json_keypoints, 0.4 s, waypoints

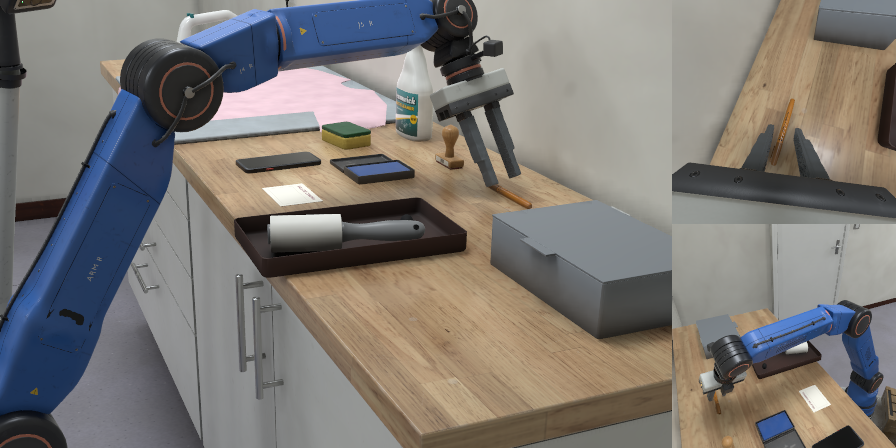R 836 526 39, 45 -14 -88, -58 -80 -16, 37. Camera 1199 -972 499, -38 86 -34, 91 41 0
{"arm": {"points": [782.3, 542.7, 145.1, 852.3, 548.5, 43.7, 819.3, 502.5, 34.5]}}

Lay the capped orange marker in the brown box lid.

{"arm": {"points": [791.6, 539.9, 127.4, 854.0, 535.8, 23.8, 835.6, 510.0, 18.7]}}
